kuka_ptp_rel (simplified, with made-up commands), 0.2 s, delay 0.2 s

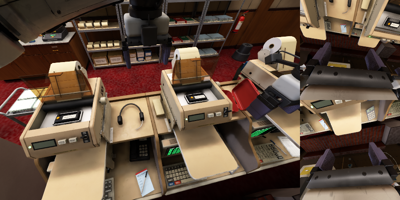R joints 156 72 -126 120 -61 105 -134, 351 -380 404, 0 0 -100, 0 -100 0, 94. L joints 130 -2 -106 57 -48 98 -123, 528 -62 489, 0 0 -100, 0 -100 0, 94. Torso joints 553. Base. Camera 237 -15 650, 65 -13 -75, -19 -98 0

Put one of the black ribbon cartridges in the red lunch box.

L: PTP_REL {A1 -0.14, A2 2.27, A3 -0.89, A4 3.43, A5 -0.18, A6 -1.74, A7 3.67}
L: GRIP(89.0)
